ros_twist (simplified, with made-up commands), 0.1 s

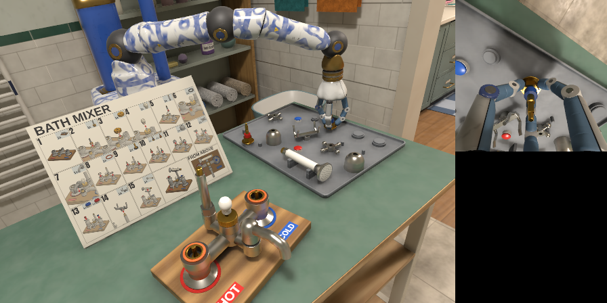R 511 467 30, 1 1 -100, 100 -1 1, 26, tips 0 -21 147, 18 11 148, -18 10 147. Base. Camera 1071 -266 498, -74 43 -52, 56 81 -13

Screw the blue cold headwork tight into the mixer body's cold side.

twist: {linear: {x: 0.000, y: 0.000, z: 0.000}, angular: {x: 0.00, y: 0.00, z: 0.00}}
gripper: {position: 0.011}
thumb: {thumb_x: 0.000, thumb_y: 0.017, thumb_z: -0.006}
index: {index_x: -0.042, index_y: -0.020, index_z: -0.009}
middle: {middle_x: 0.001, middle_y: -0.006, middle_z: -0.010}
cmd_vel: {linear: {x: 0.000, y: 0.000}, angular: {z: 0.00}}
